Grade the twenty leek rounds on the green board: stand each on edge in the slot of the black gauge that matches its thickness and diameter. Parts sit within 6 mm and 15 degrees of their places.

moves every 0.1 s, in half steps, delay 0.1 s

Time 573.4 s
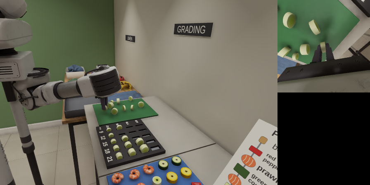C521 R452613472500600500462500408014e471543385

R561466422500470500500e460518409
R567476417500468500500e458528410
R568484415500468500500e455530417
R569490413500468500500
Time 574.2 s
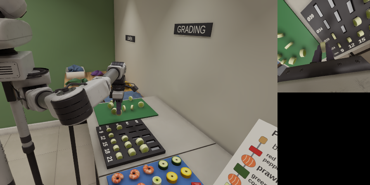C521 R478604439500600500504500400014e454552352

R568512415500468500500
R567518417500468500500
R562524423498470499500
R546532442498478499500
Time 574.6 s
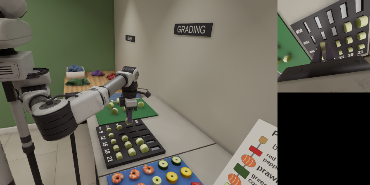C521 R492606421499600501526501404014e446558344

R530534464498486499500
R514526485
R505516496500498500500
hold
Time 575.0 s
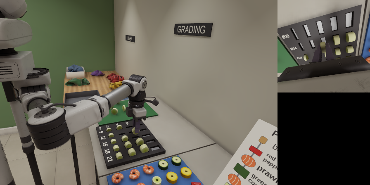C521 R499612412500600500537500407014e444562342

R500502500
hold
hold
R499506502
R499514502
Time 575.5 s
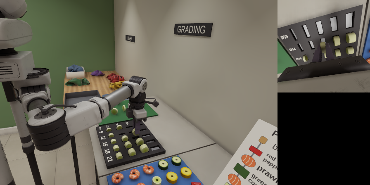C521 R499613412499600500537500407014e444562342

R502524501e499518497
R502526501e499520497
R500522500e502514501
R500514500e500506500
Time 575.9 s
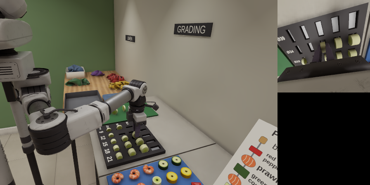C521 R499618412499600500537500407014e444565342

R500508500e500504500
hold
hold
hold
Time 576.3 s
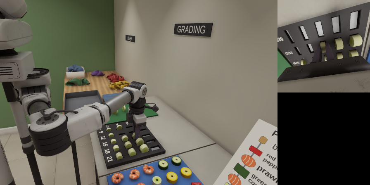C521 R499619412499600500537500407014e444566342

R500500500500500500511
hold
hold
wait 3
R500498500
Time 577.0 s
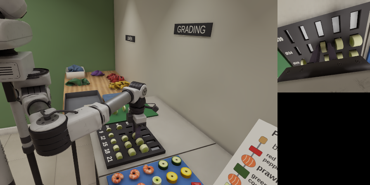C521 R499619412499600500537500407025e444566342

R500486500
R500470500
R501454503
R499444513500496500503
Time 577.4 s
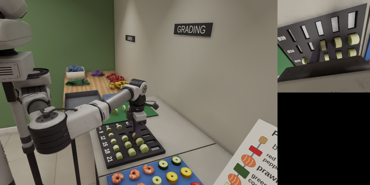C521 R499615412499600500537500407025e444565342

R496446540500484500500
R491456570500472500500
R490470595500462500500
R488480606500458500500
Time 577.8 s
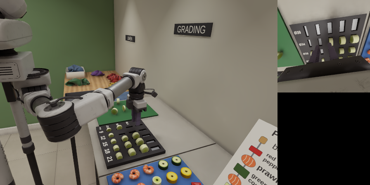C521 R498605422500600500550500413028e449559346

R488488610500456500500
R489494611500456500500e564500578
R488498613500458500500
R488502613500458500500
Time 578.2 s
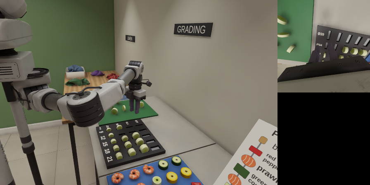C521 R496603445499600499574500433028e462557361

R488506610501456498500
R488508610501456498500
R489514609500458500500
R490518602500460500500
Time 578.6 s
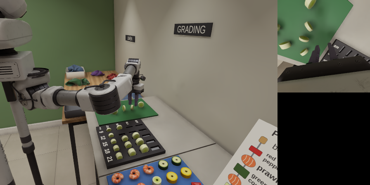C521 R494604468500600499591500459028e473557380

R491522582502468501500
R493524557502478501500
R497520531
R500512512501496498500
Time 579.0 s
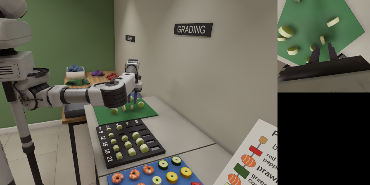C521 R492609484499600499598500479028e478558395

R502506501
R500502500
hold
hold
R500512500
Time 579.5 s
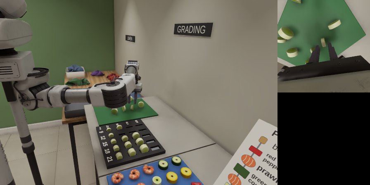C521 R492610485500600500598500479028e478559397

R499524502500498500500
R501532503
R501532503
R500526500
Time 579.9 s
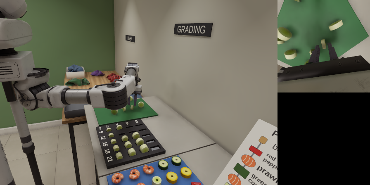C521 R492614485500600499598500480028e478561397

R500516500500500500482
R500508500
R500506500
hold
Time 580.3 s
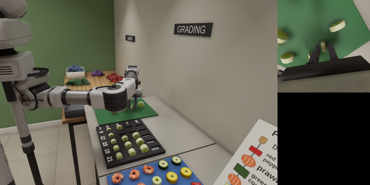C521 R492618485500600499598500480028e478563397

hold
hold
R500500500500500500497
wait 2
R500486500
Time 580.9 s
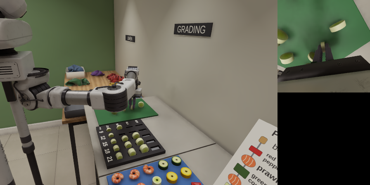C521 R492618485500600499598500480011e479563397

R500472496500502500500
R502456475500512500500e493484477
R501450449500524500500e488484455
R503454424500534500500
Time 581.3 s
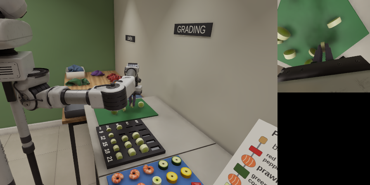C521 R493612482500600500597500475011e478561395

R504462408500542500500
R504476399500546500500
R507484395500548500500
R505490394499548502500
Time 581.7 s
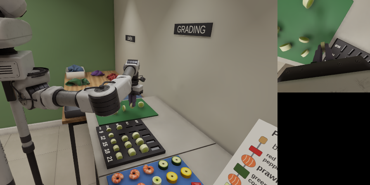C521 R493605463500600500585500447011e472558379

R505496394499548502500
R505502394500548500500
R505510394500548500500
R504520399500546500500
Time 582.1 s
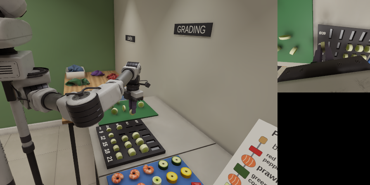C521 R494604440500600500561500421011e462557360

R504528411499542502500
R504534437499530502500
R502534463500516500500
R501526484500506500500e490522489
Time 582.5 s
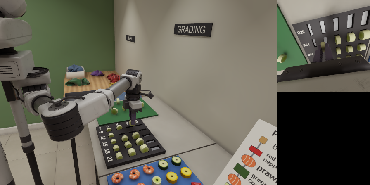C521 R495610424500600500539500408011e450559347

R500516496
hold
hold
hold
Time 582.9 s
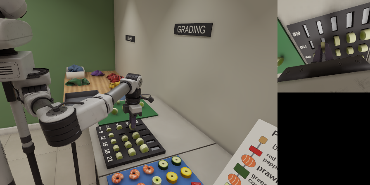C521 R495613423500600500537500407011e449562346

R502508501
R502516501
R502522501
R499526502
R500522500
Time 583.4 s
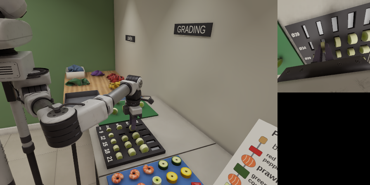C521 R495616423500600500538500407011e449564346

R500514500
hold
R500502500
hold
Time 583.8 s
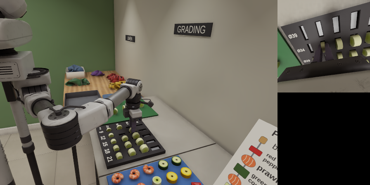C521 R495619423500600500538500407011e449565346

hold
R500500500500502500511
hold
hold
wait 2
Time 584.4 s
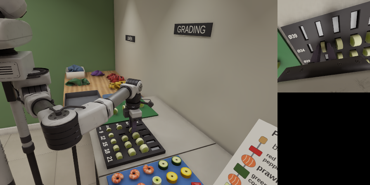C521 R495619423500600500537500407022e449565346

hold
R500492500
R500478500
R501462503
R500450504
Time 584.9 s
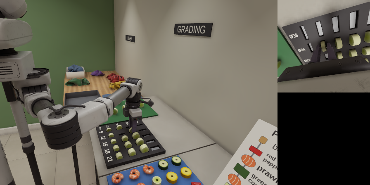C521 R495617423500600500537500407022e449564346

R498448525500508500503
R495456556500518500500
R493466586500528500500
R493476602500532500500
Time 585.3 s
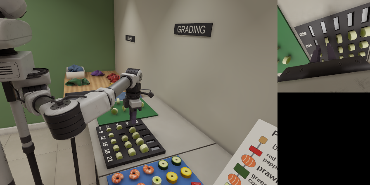C521 R495607429500600500531500405022e453558350

R492484611500534500500
R491488612500536500500e558480588
R490492614500538500500e555486593
R493496613500536500500e548484596
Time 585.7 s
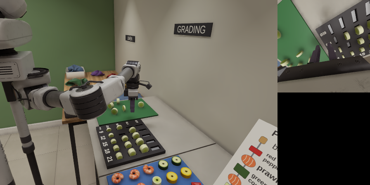C521 R493603451500600500507500400025e465552366

R493498613500536500500e542482599
R491500612501536498500e534486599
R491500612501536498500
R493504613500536500500
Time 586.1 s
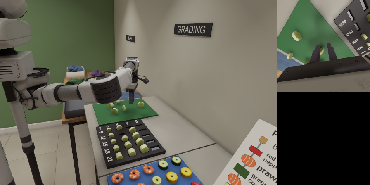C521 R492603475500600499481499402025e474549387

R493504613500538500500
R491508612501538498500
R492512611503536499500
R492516611502534501500
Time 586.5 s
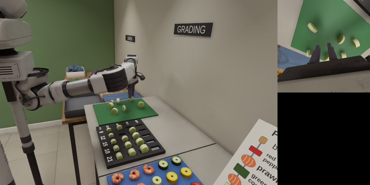C521 R490604498500600499456499410025e477547410

R493520597500530500500
R493522576501524498500
R496520547501516498500
R499514521
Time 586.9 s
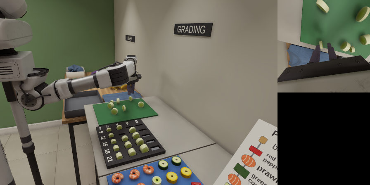C521 R489608518500600499437499422025e477549430

R500508507
hold
hold
hold
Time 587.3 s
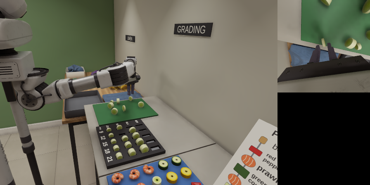C521 R489610521500600499435500424025e476550432

R502514501
R502526501
R500534500
R500532500
R500526500
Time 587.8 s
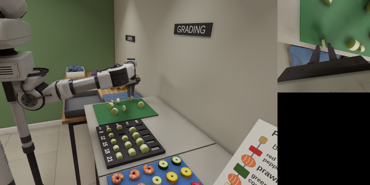C521 R489614521500600499435500424025e477552433

R500516500500500500483
R500510500
R500506500
hold
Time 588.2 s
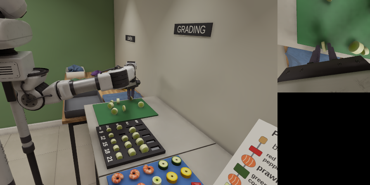C521 R489618521500600499435500424023e477554433

hold
hold
R499488497
R500474493500498500500
R501458472500490500500e503486469
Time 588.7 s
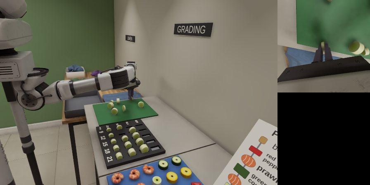C521 R489618521500600499435499424008e477554433

R502452447500480500500
R503458419500472500500
R504468403500466500500
R502476395500462500500
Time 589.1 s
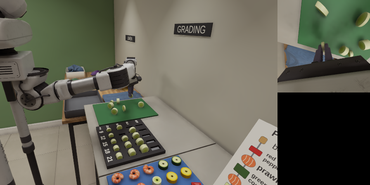C521 R489609511501600499445500416008e478550422

R503482393500460500500
R503486393499462502500
R503490393499462502500
R503494393499462502500
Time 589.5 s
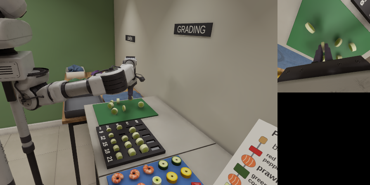C521 R489605489501600500470500405008e477548400

R504498392500462500500
R503502391500462500500e467520399
R501504392500460500500
R503508393499460502500
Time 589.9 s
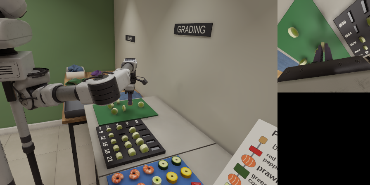C521 R490604467501600501497501400008e471550379

R505510394499462502500
R503518398499464502500
R503526405498466499500
R501532430498474499500
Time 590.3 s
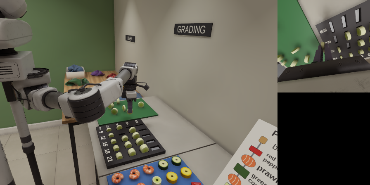C521 R490606445500600501525501403008e461555360

R500532458500484500500
R500524481
R501516494
hold
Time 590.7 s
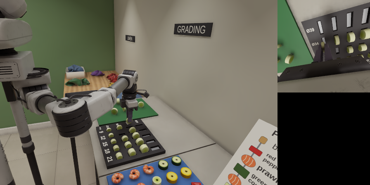C521 R490612434500600501537501407008e455560352

hold
hold
R500506500
R502516501
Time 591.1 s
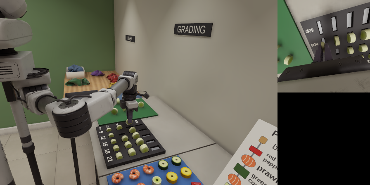C521 R490613434500600501537501407008e455560352

R502524501
R502526501
R500522500
R500514500
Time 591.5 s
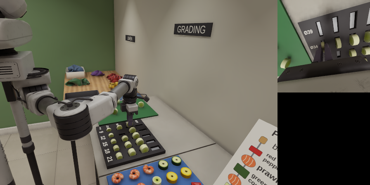C521 R491618435500600501537501407008e455562352

R500506500
R500502500
hold
hold
R500500500498500499511
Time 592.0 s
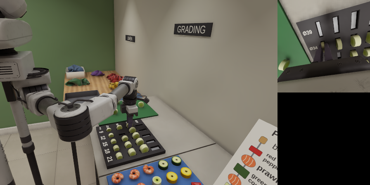C521 R491619434500600501537501407008e455563352

hold
hold
hold
R500492500
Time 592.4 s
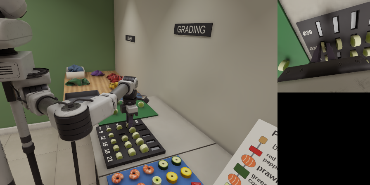C521 R491619434500600500537500407019e455562352

R500478500
R499460502
R497444505500502500500
R485442524502512501518e509474515
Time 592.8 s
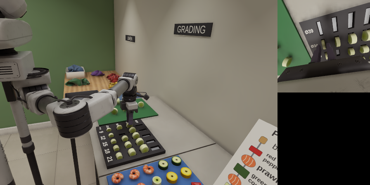C521 R490614435500600500537500407019e455560352

R467450553500526500500e523470531
R452464576499538502500
R445476591500544500500
R439486597500548500500
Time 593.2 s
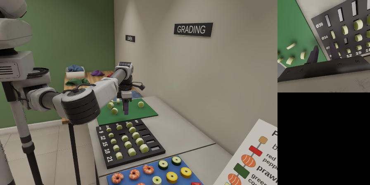C521 R483604446500600500517500401037e459553358

R439492597500548500500
R441498598500548500500
R439504597502550501500e535472591
R439510597502550501500e534480597
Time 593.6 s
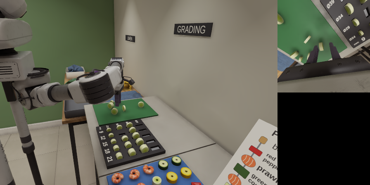C521 R471603467501600499483499401037e468545375

R440516595502548501500e529484601
R451522582500542500500
R463526562500532500500
R476522539502520501500
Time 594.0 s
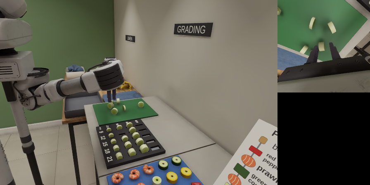C521 R460606485500600499453499412037e474541395

R488516519502510501500
R497510505
hold
R500502500
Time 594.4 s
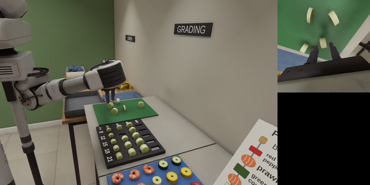C521 R458609489500600500447500415037e475541401

hold
hold
R502512501
R502524501500502500500
R502532501
